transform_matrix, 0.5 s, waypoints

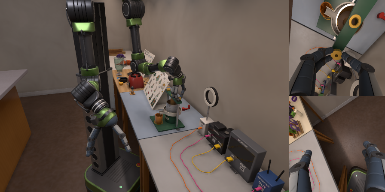R 461 -519 291, 36 -36 -86, -89 -42 -19, 126, tips 0 -75 146, 12 74 147, -12 74 147. L 483 129 242, 8 -3 -100, 34 94 0, 20, tips 0 20 145, 12 -17 146, -12 -18 147. Base. Camera 833 -878 745, -47 77 -43, 86 52 0
right matrix: 0.295 -0.887 0.356 0.461 -0.830 -0.422 -0.364 -0.519 0.473 -0.188 -0.861 0.291; gripper: 0.126; thumb: 0.000 -0.075 0.146; index: 0.012 0.074 0.147; middle: -0.012 0.074 0.147
left matrix: -0.936 0.342 0.081 0.483 0.341 0.940 -0.028 0.129 -0.086 0.001 -0.996 0.242; gripper: 0.020; thumb: 0.000 0.020 0.145; index: 0.012 -0.017 0.146; middle: -0.012 -0.018 0.147
base: 0.000 0.000 0.000

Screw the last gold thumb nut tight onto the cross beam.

right matrix: 0.295 -0.887 0.356 0.461 -0.830 -0.422 -0.365 -0.519 0.474 -0.188 -0.860 0.292
left matrix: -0.783 0.618 0.069 0.483 0.616 0.786 -0.052 0.129 -0.087 0.001 -0.996 0.239; gripper: 0.005; thumb: 0.000 0.004 0.139; index: 0.012 -0.005 0.141; middle: -0.012 -0.003 0.142
